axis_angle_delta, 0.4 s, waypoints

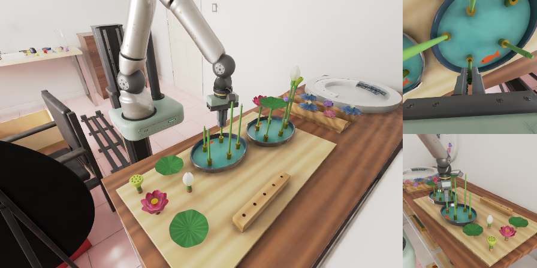R 411 191 119, 0 0 -100, -36 -93 0, 7. Camera 894 -286 532, -65 50 -56, 62 78 -3

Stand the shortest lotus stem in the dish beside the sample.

position: 0.0 0.0 -2.1; gripper: 0.0
